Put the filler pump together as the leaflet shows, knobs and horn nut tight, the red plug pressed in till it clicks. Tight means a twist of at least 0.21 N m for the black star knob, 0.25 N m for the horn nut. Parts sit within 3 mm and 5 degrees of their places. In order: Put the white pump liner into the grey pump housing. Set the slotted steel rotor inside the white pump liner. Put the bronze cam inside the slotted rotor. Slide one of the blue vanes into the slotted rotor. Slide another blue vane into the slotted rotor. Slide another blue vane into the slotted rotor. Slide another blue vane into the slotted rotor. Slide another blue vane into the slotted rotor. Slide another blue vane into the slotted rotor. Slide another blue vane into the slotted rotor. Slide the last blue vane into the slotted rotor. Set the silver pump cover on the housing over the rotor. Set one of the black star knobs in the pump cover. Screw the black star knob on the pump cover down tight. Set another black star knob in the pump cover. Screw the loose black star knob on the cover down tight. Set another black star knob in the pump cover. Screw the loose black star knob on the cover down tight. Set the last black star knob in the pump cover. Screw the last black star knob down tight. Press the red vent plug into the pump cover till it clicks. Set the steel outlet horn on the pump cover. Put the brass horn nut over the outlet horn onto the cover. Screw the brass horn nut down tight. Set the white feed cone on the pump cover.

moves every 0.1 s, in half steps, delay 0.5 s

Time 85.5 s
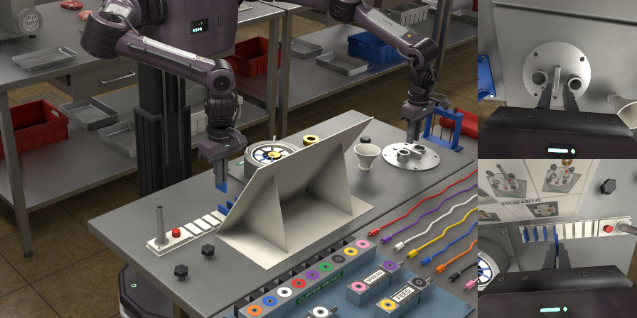C529 R494722622501600499425500434005e426623617 L639737708500600500427500432021e584641750

R580500600e604508555
R563506583501502499500e581516550
R546514560e559516542
R525526533
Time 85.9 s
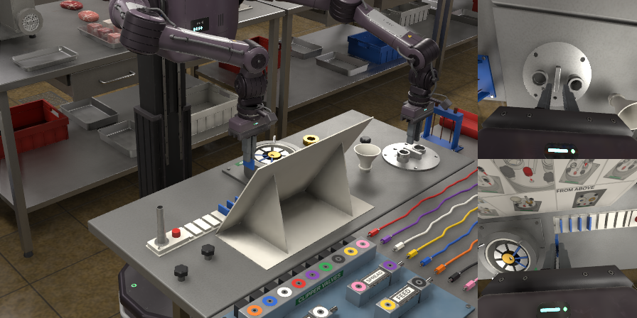C529 R513719644500600499425499434005e449621621 L640738708500600500427500432021e584640750

R509534514
R500530503
R497518500
R497508500
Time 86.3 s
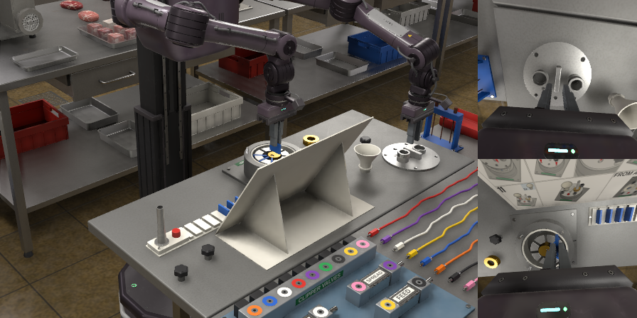C529 R531719666500600499425499434005e472622632 L640738708500600500427500432021e584640750

hold
hold
hold
hold
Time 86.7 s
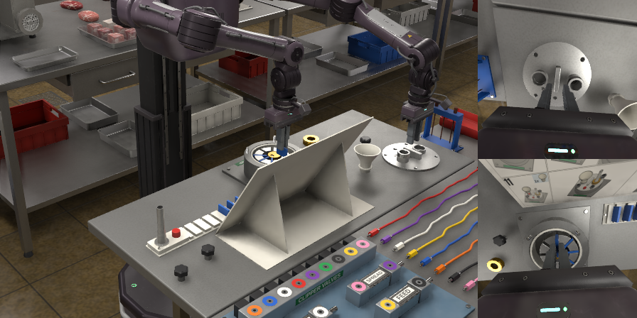C529 R535726671500600500425500434005e477626636 L640738707500600500427500432021e583640749

hold
R496498499
hold
hold
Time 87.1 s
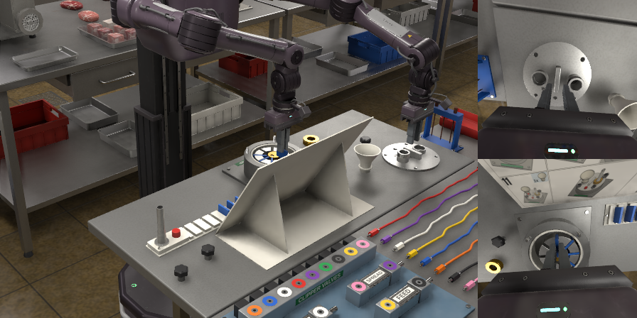C529 R535727671500600500425500434005e477627636 L640737708500600500427500432021e583640749

hold
R497502500500498500500
R499508499
R497512500
R496516499
R496520499
R497520500
